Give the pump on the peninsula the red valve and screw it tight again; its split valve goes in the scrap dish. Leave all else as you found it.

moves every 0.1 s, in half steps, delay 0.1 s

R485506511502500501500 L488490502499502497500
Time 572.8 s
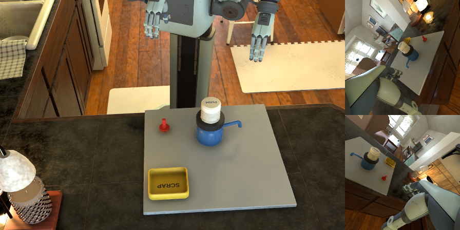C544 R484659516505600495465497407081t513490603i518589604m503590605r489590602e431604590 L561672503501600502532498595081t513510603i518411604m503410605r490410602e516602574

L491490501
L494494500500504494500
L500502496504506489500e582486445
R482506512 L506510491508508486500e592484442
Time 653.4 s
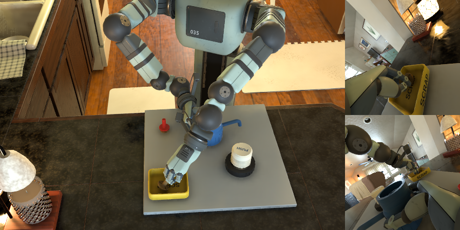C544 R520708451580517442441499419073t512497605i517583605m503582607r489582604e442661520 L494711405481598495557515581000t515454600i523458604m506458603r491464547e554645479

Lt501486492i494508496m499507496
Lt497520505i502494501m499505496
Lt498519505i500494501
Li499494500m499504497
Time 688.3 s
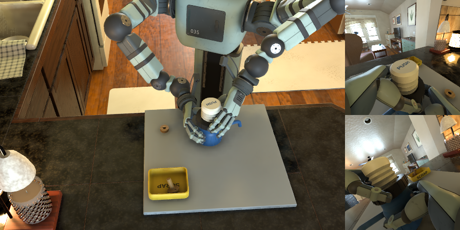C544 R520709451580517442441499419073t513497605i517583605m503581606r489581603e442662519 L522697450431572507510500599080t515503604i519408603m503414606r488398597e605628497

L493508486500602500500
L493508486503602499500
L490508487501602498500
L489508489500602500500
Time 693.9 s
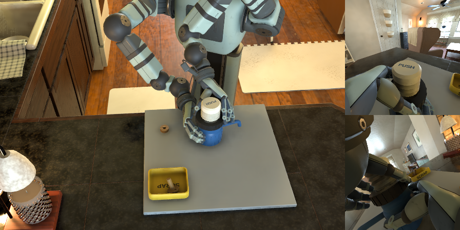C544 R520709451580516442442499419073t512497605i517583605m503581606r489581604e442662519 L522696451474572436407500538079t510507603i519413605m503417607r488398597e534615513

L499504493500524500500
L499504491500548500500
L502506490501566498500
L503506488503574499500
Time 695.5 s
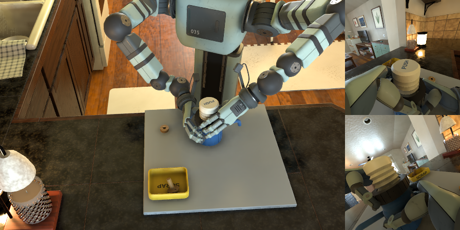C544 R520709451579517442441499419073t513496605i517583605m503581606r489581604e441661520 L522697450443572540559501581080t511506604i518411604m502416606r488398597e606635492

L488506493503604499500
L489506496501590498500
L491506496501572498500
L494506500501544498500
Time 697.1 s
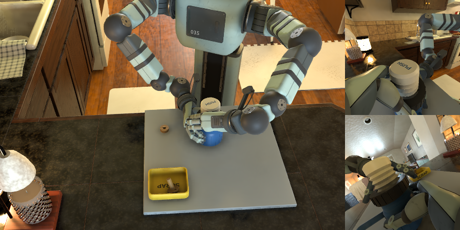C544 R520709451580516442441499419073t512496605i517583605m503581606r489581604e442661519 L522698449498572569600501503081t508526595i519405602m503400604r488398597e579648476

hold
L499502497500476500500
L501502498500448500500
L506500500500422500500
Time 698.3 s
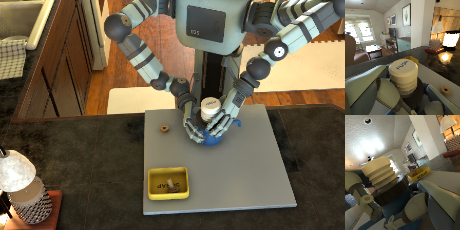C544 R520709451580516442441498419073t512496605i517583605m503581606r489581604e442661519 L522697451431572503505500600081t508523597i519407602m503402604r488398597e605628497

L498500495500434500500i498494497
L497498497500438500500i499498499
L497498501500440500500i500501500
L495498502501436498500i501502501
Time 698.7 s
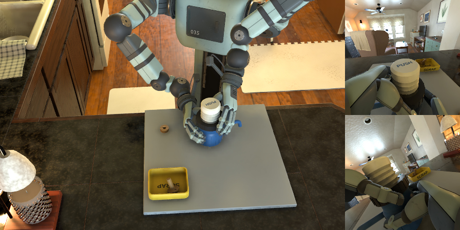C544 R520709451580516442441499419073t512496605i517583605m503581606r489581604e442661519 L522697450437572472459500591081t508523597i518402600m503402604r488398597e580615498

L496498500498428499500
L494500498498422499500e406500531
L493500497500426500500
L493502495500436500500e450506528
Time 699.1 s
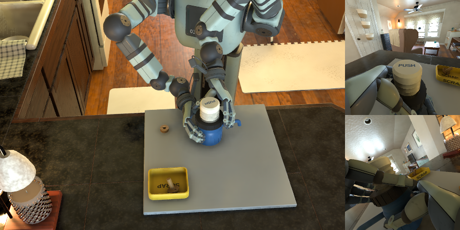C544 R520708451580516442441498419073t512496605i517583605m503581606r489581604e442661519 L522696451459572444419500559081t508523597i518403601m503402604r488398597e547612508

L496504494498460499500e480496524
L496502494498484499500
hold
L497502497
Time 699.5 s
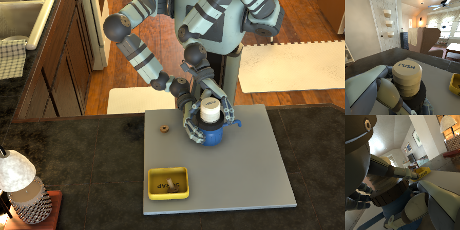C544 R520709451580516442442499419073t512496605i517583605m503581606r489581604e442662519 L522696450474572435407500537081t508523597i518403601m503402604r488398597e534616513

Lt500501499i499506503m500506501
Lt500497502i499511504m500514503
Ri499487501m501486499r501495500 Lt501488506i500514505m500515503
Lt502484506i500511503m500515501
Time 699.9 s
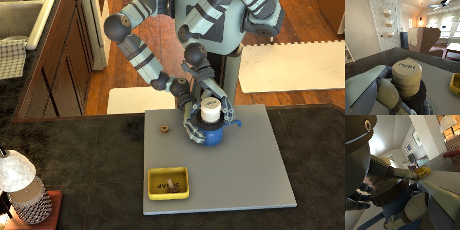C544 R520709451580516442442498419073t512496605i517583605m503581606r489581604e442662519 L522696451474572436407500538081t508522598i518411604m503411606r488398597e534616513

Lt503479506i500509502m500515501
Lt503482504i500510502m500515500
Lt501482502i500512501m500515499
Lt500480502i500514502
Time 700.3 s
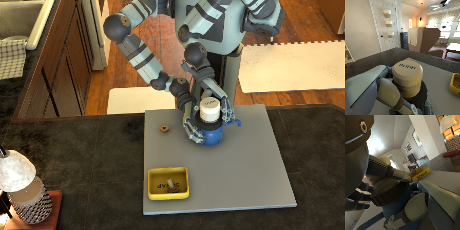C544 R520709451580516442441499419073t512497605i517583605m503581606r489582603e442662519 L522696451474572435407500538079t510510603i518418606m503419607r488398597e534616513

Lt501476502
Li500512501
hold
Lt501478502m500515499
hold
L496502494500502500500
L497502492500522500500
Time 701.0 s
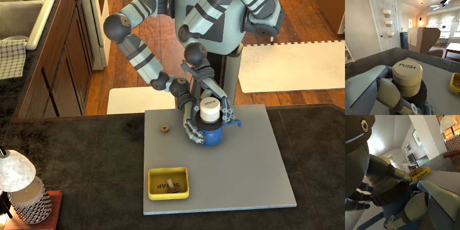C544 R520709451580516442442499419073t512497605i517583605m503581606r489582603e442662519 L522696451474572436407500538078t510508603i518418606m503418607r488398597e534616513

L499502491501548498500
L502504490501566498500
L503504488503574499500
L500504489502576501500
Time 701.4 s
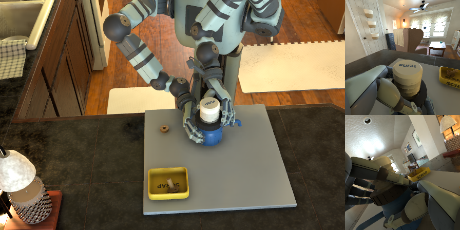C544 R520709451580516442441499419073t513497605i517583605m503582606r489582603e442662519 L522696450456572447423500564078t512508603i518417605m502418607r488398597e545611510

L496504488500570500500
L496504490498562499500
L493502491498558499500
L491502490498562499500
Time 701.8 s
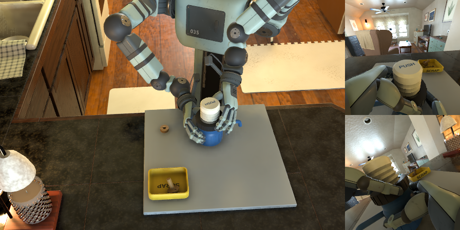C544 R520709451580516442441499419073t514497605i517583605m503582606r489582603e442662519 L522697450435572476464499593078t513507604i518416605m502418606r488398597e579613500

L491502490498568499500
L491502490498572499500
L491502490498584499500
L489504489500596500500
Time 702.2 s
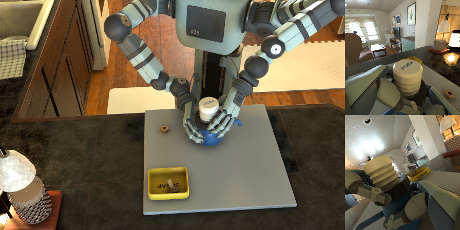C544 R520709451580516442441498419073t513497605i517583605m503582606r489582603e442661519 L522697449431572508511499599078t513507604i518416605m502417606r488398597e605628497

L489504489499602502500
L488504491499602502500
L488504493500604500500
Rt499528501r500493501 L485504494500602500500
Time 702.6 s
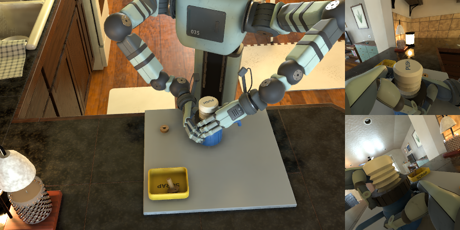C544 R520709451580516442441498419073t512497605i517583605m503582606r490582603e442661519 L522697449453572552574500567078t513507604i517416605m502417606r488398597e601636488

L486502497499588502500
L489502500499570502500
L493502501500542500500
L495502502
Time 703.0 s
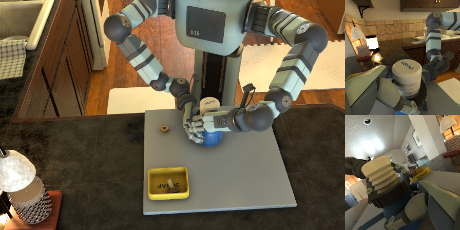C544 R520709451580516442441498419073t511497605i517583605m503582606r489582603e442661519 L521698449493572569600501509078t512507604i517416605m502417606r488398597e581647477

hold
Rt502528501
Lt497493501i500498500m500499500
Lt495513495i501487496m500486498
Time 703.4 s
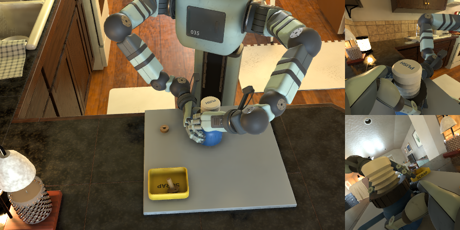C544 R520708451580516442441498419073t510497605i517583605m503582606r489582603e442661519 L522698449498572569600500502078t512507604i518416605m502417606r488398597e579648476

Lt495515494i501486495m500485497
Lt497515493i502486493m501485496
Lt499513492i501495497m501492498
Lt500505497i500501500m501498500
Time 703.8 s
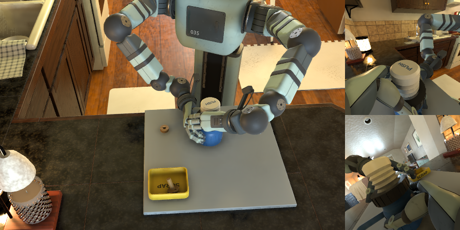C544 R520709451580516442441498419073t512497605i517583605m503582606r489582603e442661519 L521698449498572569600501502081t507520599i519402600m502402604r488398597e579649476

Rt502528501r501494501 Lt500501500i499504502m501502501
Lt500497502i499504502
Li500503502
Li500501501
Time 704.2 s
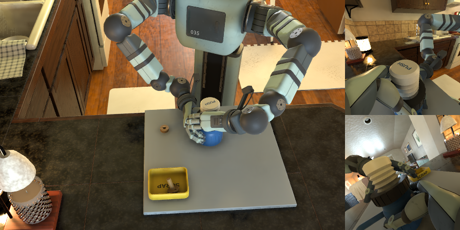C544 R520709451580516442441499419073t513497605i517583605m503582606r489582604e442661519 L521698449498572569600500502081t508522598i518403600m503401604r488398597e579648476

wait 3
Li500499500
hold
hold
L499504497500474500500
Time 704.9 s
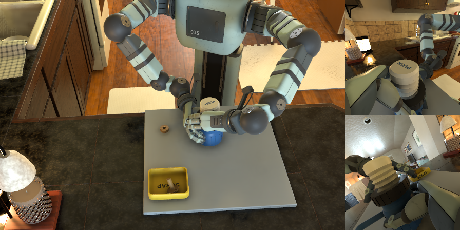C544 R520709451580516442441499419073t513497605i517583605m503582606r489582604e442661519 L521698449498572569600500502081t507523597i518405602m503401604r488398597e579648476

L501504498500446500500
L506502500500424500500
L506500502500408500500e642460571
L503502503498400499500
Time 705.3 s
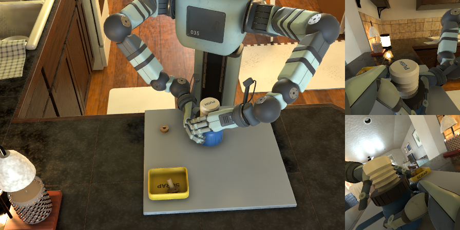C544 R520709451580516442441499419073t513497605i517583605m503582606r489581604e442661519 L522697449469572562590501544081t507523597i518405602m503401604r488398597e591641482

L502504505499398497500
Rt499528501i499487502r500495500 L499506504499398497500
L497504501499400497500
L498504499499410497500
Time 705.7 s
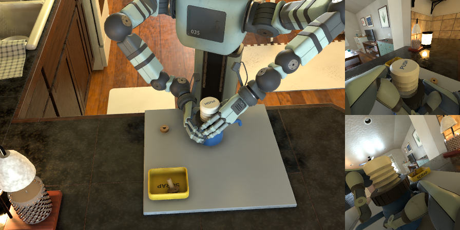C544 R520709451580516442441498419073t513497605i517583605m503582606r489581604e442661519 L522697450435572524535500594081t507523597i518405602m503402604r488398597e608633495

L499502497499422497500e506478524
L500500496499428497500e484476513
L500498496500434500500
L497500497500438500500
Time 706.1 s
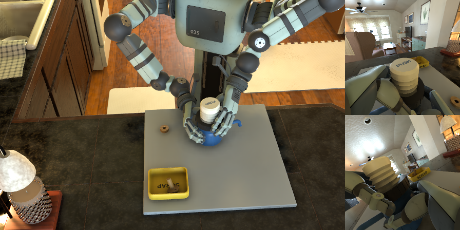C544 R520709451580516442441499419073t513497605i517583605m503582606r489582603e442661519 L522698450432572486480500598081t507523597i518405602m503402604r488398597e596623496

L494500498500440500500
L496500500501436498500e396468534
L496500500498428499500
L494500498498422499500
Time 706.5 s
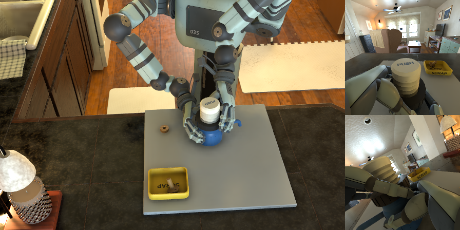C544 R520709451580516442441498419073t513497605i517583605m503582606r489582603e442661519 L522697451445572458439500579081t507523597i518405602m503402604r488398597e562612502

L495500496500424500500e427506531
L495502496500436500500e449506531
L495502496498460499500
hold
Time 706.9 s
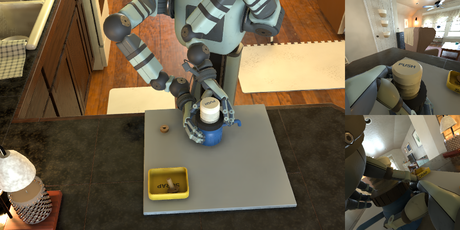C544 R520709451580516442442499419073t513497605i517583605m503582606r489582603e442662519 L522697451472572436408500540081t507523597i518405602m503402604r488398597e536615511

hold
hold
Lt500501499i499505502m500506501
Rt499528501r501494501 Lt501496502i500506502m500514503
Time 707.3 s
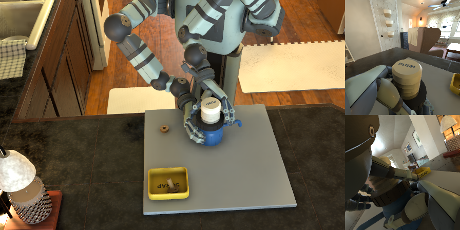C544 R520709451580516442442498419073t513497605i517583605m503582606r489582603e442662519 L522697450474572435407500537081t507523597i518405602m503402604r488398597e534616512

Lt502488506i500510504m500515503
Lt502485507i500502501m500515502
Lt503482506m500515501
Lt502483503m500515499
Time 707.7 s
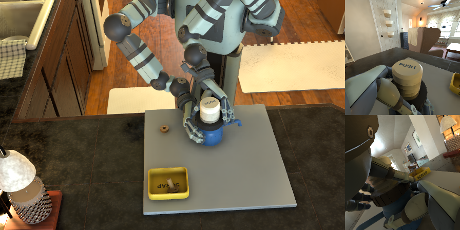C544 R520709451580516442441498419073t512497605i517583605m503582606r489582604e442662519 L522697451474572435407500538081t509513602i518413605m503418607r488398597e534616512

Lt502484502i500505501m500515499
Lt502482501i501506502
Lt504475501i501508502
Lt505469500i501510502
